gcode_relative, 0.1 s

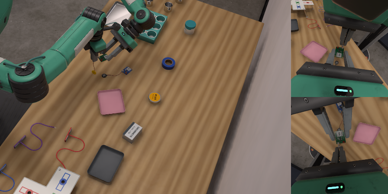R 537 12 938, -1 1 -100, 73 -69 -1, 3. L 579 44 936, -56 -61 -55, -74 67 1, 29. Camera 867 -994 2127, -6 59 -80, 97 22 9

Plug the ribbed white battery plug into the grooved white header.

T1 G91 G1 X1.7 Y1.2 Z0.1 A0.0 B0.0 C0.0 S0.0
T2 G91 G1 X0.0 Y0.0 Z0.0 A0.0 B0.0 C0.0 S14.6
